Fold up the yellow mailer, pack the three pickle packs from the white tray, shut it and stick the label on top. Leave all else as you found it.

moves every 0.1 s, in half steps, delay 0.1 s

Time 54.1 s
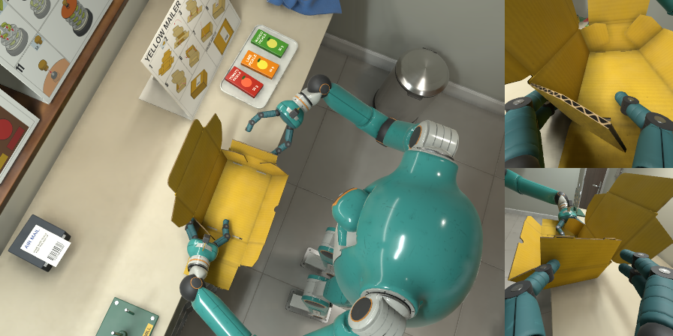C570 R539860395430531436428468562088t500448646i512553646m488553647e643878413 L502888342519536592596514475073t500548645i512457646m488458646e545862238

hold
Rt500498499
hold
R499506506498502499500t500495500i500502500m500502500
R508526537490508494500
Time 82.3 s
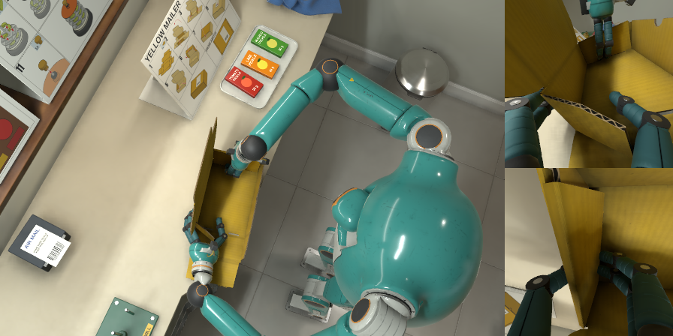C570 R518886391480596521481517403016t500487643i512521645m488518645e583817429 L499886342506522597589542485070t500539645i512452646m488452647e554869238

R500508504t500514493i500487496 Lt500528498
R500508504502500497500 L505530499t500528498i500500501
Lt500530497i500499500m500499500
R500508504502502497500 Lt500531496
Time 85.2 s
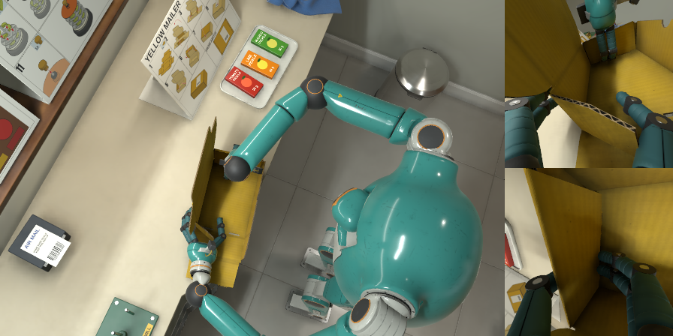C570 R518886390500590543482542411019t500484645i512520645m488519645e571816414 L498885342505521598590542487082t500549645i512450647m488450647e553869238

R501506503t500517493i500488497m500487496
R499506502t500518492i500487496m500486495
R499506502t500518492i500487496
R499506502t500519491i500486495m500485494e497494501
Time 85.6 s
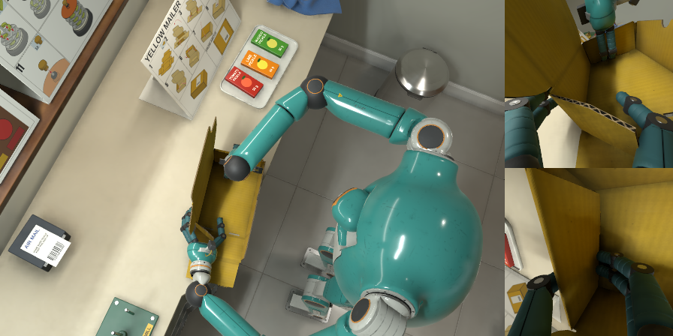C570 R518886390500590543482542411014t500486644i512518645m488517645e572816414 L498885342505521598590542486082t500549645i512450647m488450647e553869238

R499506502
R499506502
R501506503 Lt500535491
R501506503497498501500
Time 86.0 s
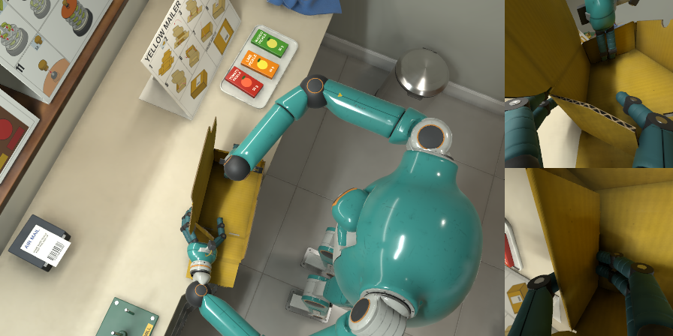C570 R518886390499590543482542411013t500487644i512518645m488517645e571815415 L498885342505521598590542486082t500549645i512450647m488450647e553869238

R501502503488498504500
R501500505479498508500
R501496505475498511500
R501492503478498510500t500516493i500485495m500484494 Lt500534491
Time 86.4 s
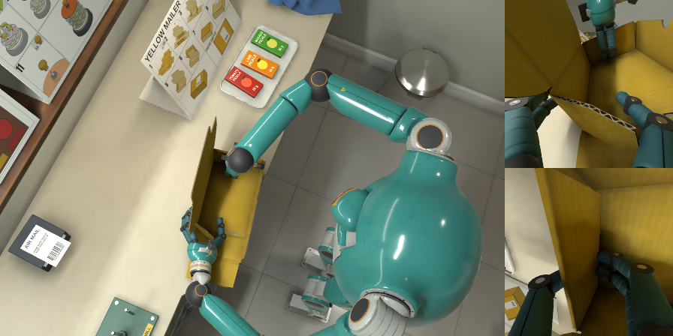C570 R519886391494595530481529406011t500489643i512519645m488517645e576816422 L498885342505521598590542486082t500550645i512450647m488450647e553869238

R499492502487500506500
hold
R497496501499500502500i500484494m500483493
hold
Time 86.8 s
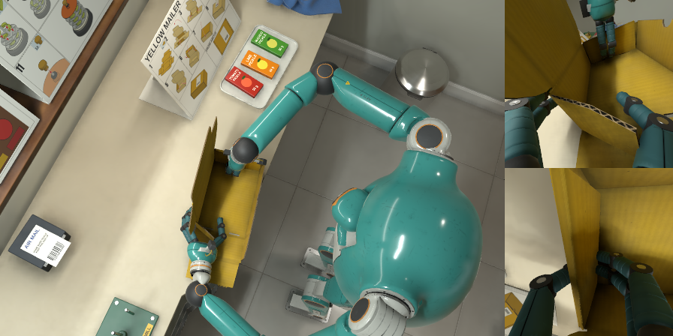C570 R519885391491596525481522404010t500489644i512518646m488516645e579816425 L498885342505521598590542486083t500550645i512450647m488450647e553869238

R497498501 Lt500533492
hold
R497504501
R497508501 Lt500533493
hold
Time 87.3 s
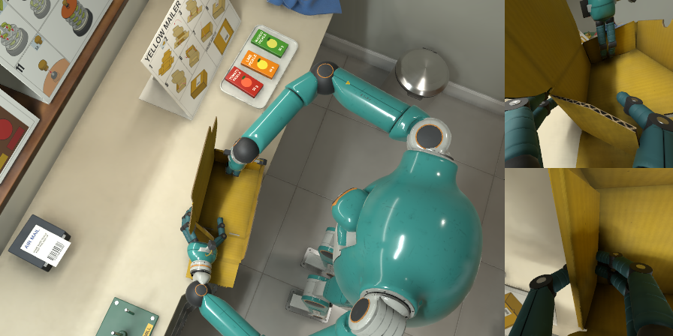C570 R519886391490596524481522404009t500489644i512517645m488515645e579816425 L498885342505521598590542486082t500550645i512450647m488450647e553869238

Lt500532493
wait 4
Lt500531493
hold
hold
R502506501484500514500t500512495i500488496m500487495 Lt500531494
R503506502471498529500t500509496i500490496m500489496
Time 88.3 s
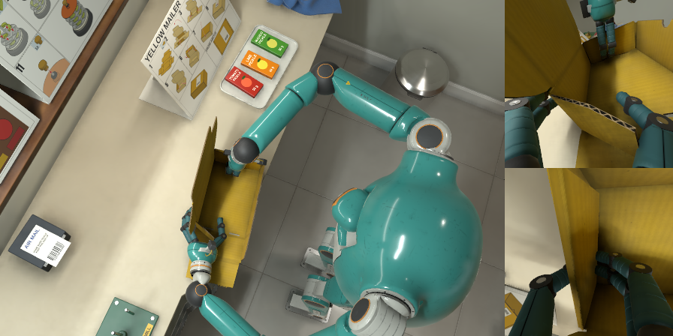C570 R519886391487597521480518404009t500489644i512516645m488514645e581816428 L498885342505521598590542486082t500550645i512450647m488450647e553869238

R505506503467498536500t500508498i500492498m500491497
R503506502467500539500t500506498i500494498
R503504502467504539500m500492497
R501502503467504539500t500505498i500496499
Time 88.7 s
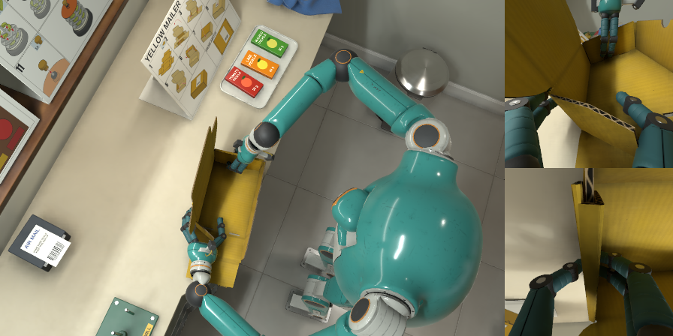C570 R519886391460591499479489403010t500488644i512516645m488515646e598821441 L498885342505521598590542486082t500549645i512450647m488450647e553869238

R499504502469504535500m500492497
R499506502471504529500i500497499m500492497
R497512501476504520500t500505499
R496518500484504511500i500498499
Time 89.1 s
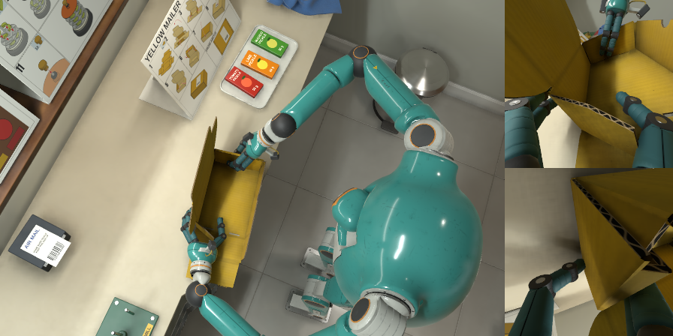C570 R519887392441579483481466408011t500488644i512515645m488516646e611827447 L498885342505521598590542486082t500549645i512450647m488450647e553869238

R496524500492502505500t500504499i500499500m500491496
R497528498 Lt500531493
R497528498
R499530497t500506498i500498499m500495499
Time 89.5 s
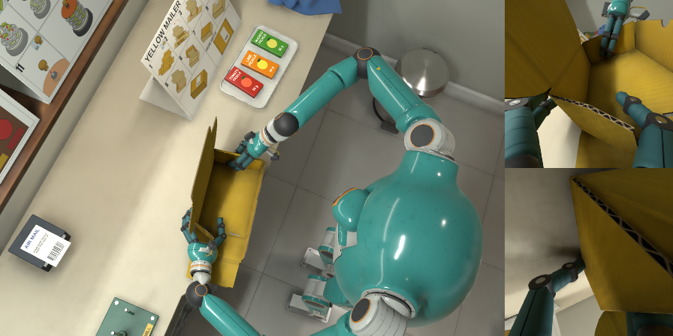C570 R518888392438576481482463409011t500488644i512515645m488517645e613829447 L498885342505521598590542486082t500549645i512450647m488450647e553869238

hold
hold
R499528497
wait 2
Rt500504500i500498500
Rt500505498i500497499m500493498
Rt500512495i500492497m500488496
Rt500518492i500487495m500483494
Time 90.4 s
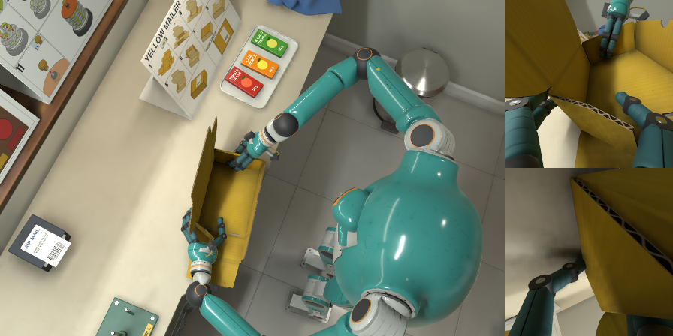C570 R518888392438577482481463409011t500489643i512516645m488518646e613829447 L498885342505521598590542486081t500548645i512450647m488450647e553869238

Lt500532493
hold
Ri500493498
hold
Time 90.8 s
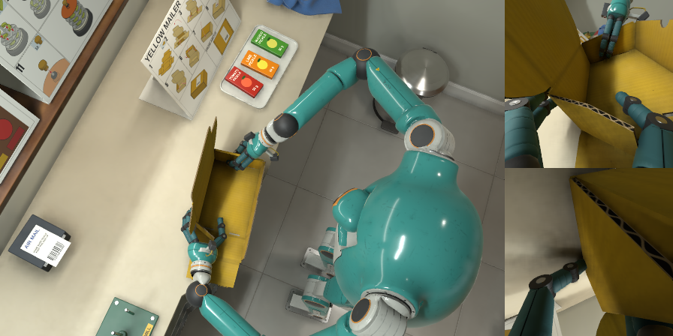C570 R518888392439577483480464409005t500490643i512510643m488514645e612829446 L498885342505521598590542486081t500549645i512450647m488450647e553869238

hold
R501524498486496501500
R503522499476496502500 Lt500532493
R503522502474496501500 Lt500532493
R503524502476494502500
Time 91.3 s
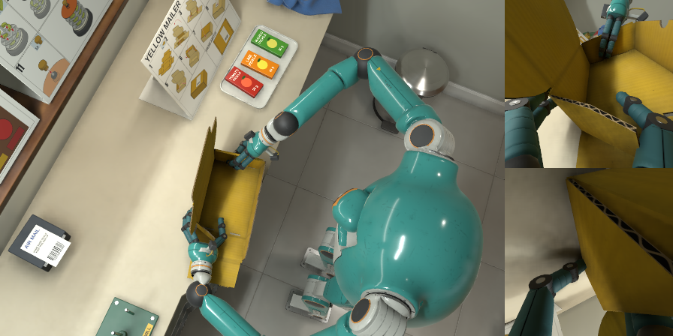C570 R518888392438575478479457412006t500488643i512510643m488513645e614829447 L499885342505521598590541486082t500549645i512450647m488450647e553869238

R503526502480492502500 L507536497
R503528502
R503530502
hold
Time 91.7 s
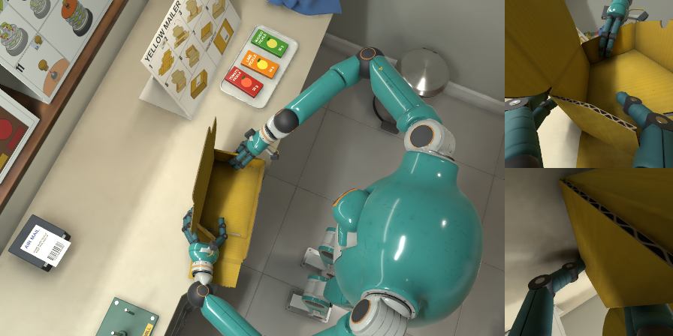C570 R518888392437574476479453414008t500488644i512512643m488514646e615830447 L499885342505521598590542487082t500549645i512450646m488450647e554869238

hold
hold
hold
R503534502
R503536502
R503538502
R503540502 Lt500531494
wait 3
R504536500488490500500
R504532500491488499500
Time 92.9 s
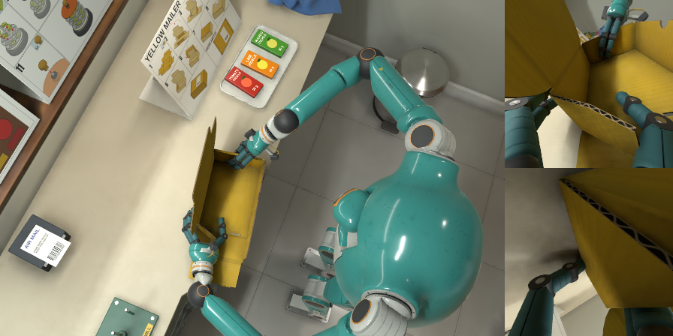C570 R518888392437574476478454414008t500488643i512512643m488514646e615830447 L499885342505521598590542487082t500549645i512450646m488450647e554869238

R503526499494488499500t500516493i500493498m500489495 Lt500530493
R503520499494488499500t500512495i500495499m500492497
R503514499494488499500t500504499i500499500m500497499
R503508499496490500500t500499500i500501500m500501500
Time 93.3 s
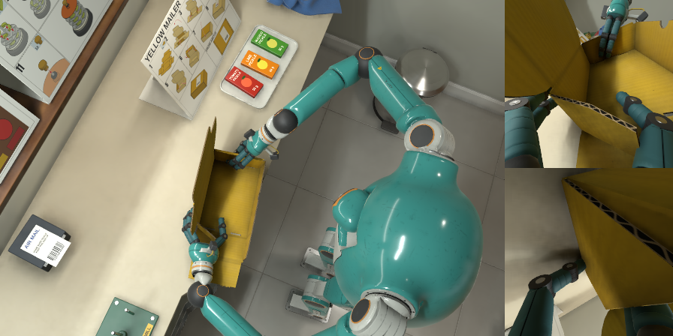C570 R518888392439576476480456412008t500488644i512512643m488514646e614828447 L499885342505521598590541487082t500549645i512450646m488450647e554869238

R501504498498492499500t500498500i500502500m500502500
R501498498502494497500t500501500i500500499m500500499e495482501
R501492498509496496500t500500499i500501500m500500499e487480499 Lt500529494
R499488497518496497500t500498499i500504500m500502499
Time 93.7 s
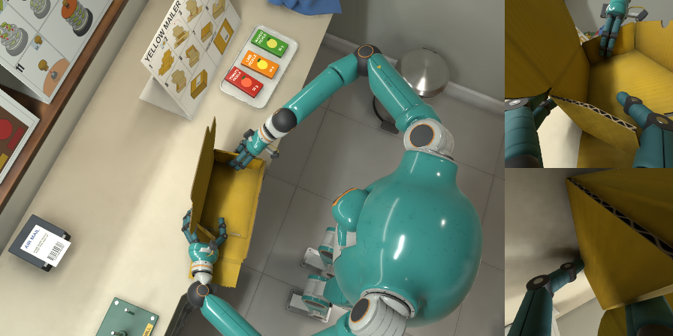C570 R519886392441578478482461410013t500485644i512514643m488517646e612825448 L498885342505521598590541487083t500551645i512450646m488450647e554869238

R498488496522498495500t500490500i500511502m500508500
R497486498523500493500t500488501i500513503m500509500 Lt500528494
R498494499515500495500t500492501i500513503m500508500
Rt500497501i500509502m500502500 Lt500527495
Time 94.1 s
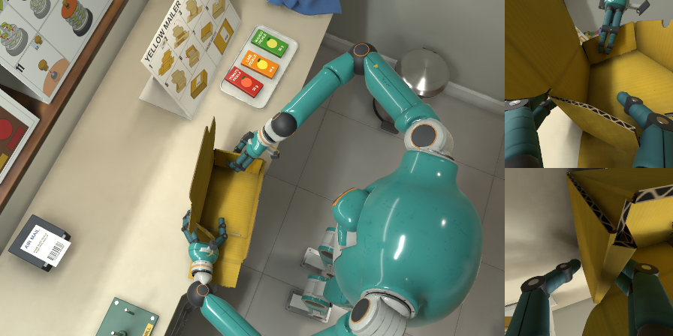C570 R519883391444582489482475405033t500476644i512527646m488525646e607822446 L499885342505521598590541486083t500551645i512450646m488450647e553869238

Rm500499500
Ri500501501
Ri500495500m500497501 Lt500527495
Ri500492499m500496500 Lt500526495
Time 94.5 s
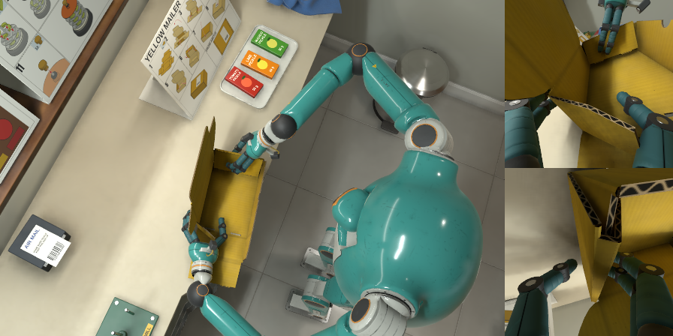C570 R519883391444582490482476405038t500474645i512532647m488527647e607822446 L499885342505521598590541486083t500550645i512450647m488450647e553869238

R499506502501500498500i500493499m500496500
R505508499509500489500i500494499
R515510495517500480500m500497500
R519510493520498475500i500496500 Lt500526496
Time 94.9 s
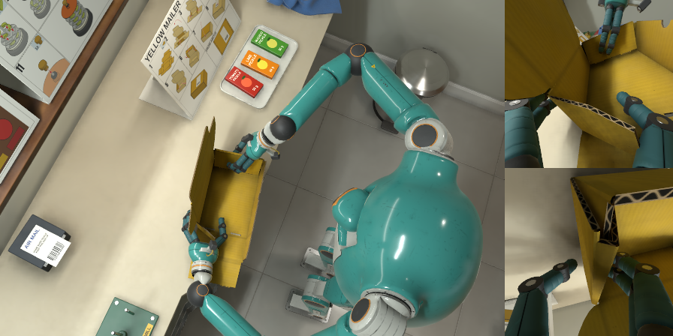C570 R521884391450587495480483403034t500474645i512526647m488524647e603821444 L499885342505521598590541486083t500550645i512450647m488450647e553869238

R518510494521498473500i500498500 Lt500525496
R518510494521498473500i500498500m500499500
R518510494523498474500i500498499m500500499
R518512494523498474500
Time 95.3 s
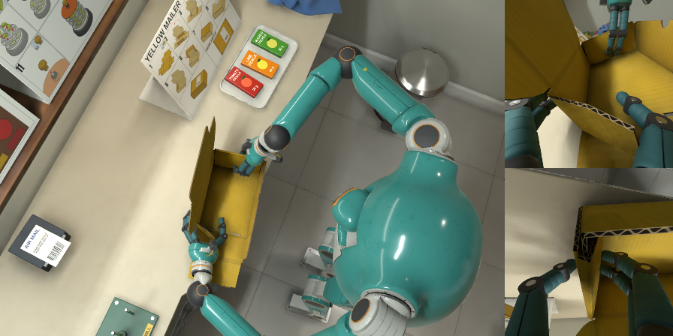C570 R525885390468594509480502402033t500474645i512525647m488523647e594818439 L499885342505521598590541486082t500550645i512450646m488450647e553869238

R516510493520500475500i500497500m500501500
R509506496512500484500 Lt500525496
R503504499i500498500
hold
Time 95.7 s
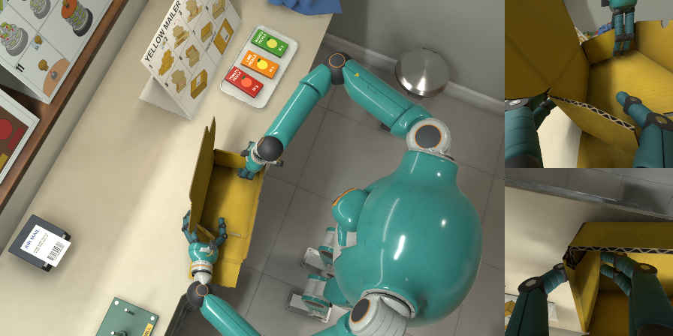C570 R528886389478596517482514403032t500474645i512524647m488524647e588817434 L499885342505521598590541486082t500549645i512450646m488450647e553869238

Rt500503500m500496500
Rt500504500i500499500
Rt500500501m500499500
Rt500503499i500495499m500497499
Rt500508497i500491498m500493498
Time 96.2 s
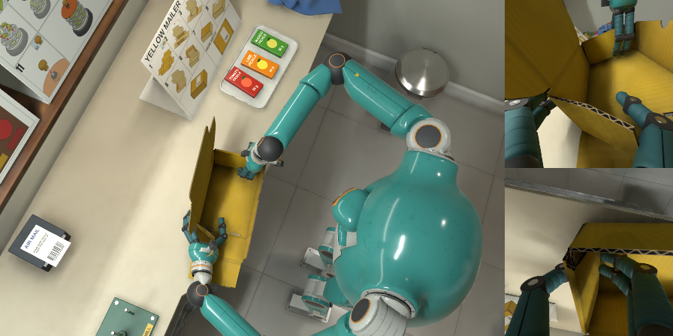C570 R528886389479596517482513403029t500476646i512524647m488522647e588817435 L499885342506521598590541486082t500549645i512450646m488450647e553869238

R498506503t500512496i500489497m500491497
R498504503t500508497
Rt500506498i500492498m500493498
Rt500496502i500501501m500502501
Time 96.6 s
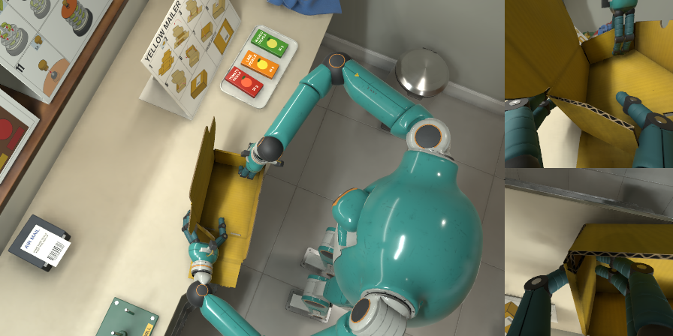C570 R528887389479596518482514403013t500486642i512517645m488515644e588818435 L499885342506521598590541486082t500549645i512450646m488450647e553869238

Rt500504500i500496500m500497500
Rt500512495i500491497m500491497 Lt500525495
Rt500514494i500488496m500489496
Rt500512494i500490496
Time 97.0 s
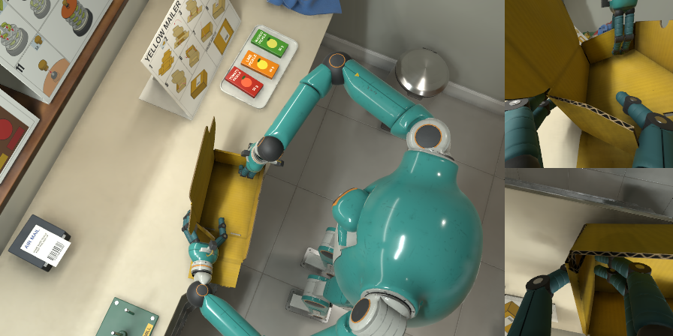C570 R528887389479596518481514403006t500488642i512513645m488511644e588818435 L499885342506522597590541486082t500549645i512450647m488450647e553869238

R497502498t500511495m500493497
Rt500515494i500489496m500490496
R498502499
Rm500489496
Rt500515493i500488496
Rm500488496
Rt500516492 Lt500526496
hold
R497504501
hold
R497504501490500505500
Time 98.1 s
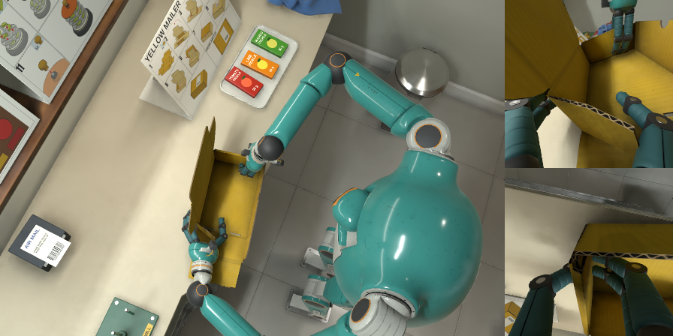C570 R528887389478596517482513403004t500489643i512511645m488510645e588817435 L499885342506521598590541486082t500549645i512450646m488450647e553869238

R499504502481500512500
R501502503477500514500
R501504503475500515500
R499504502475500515500
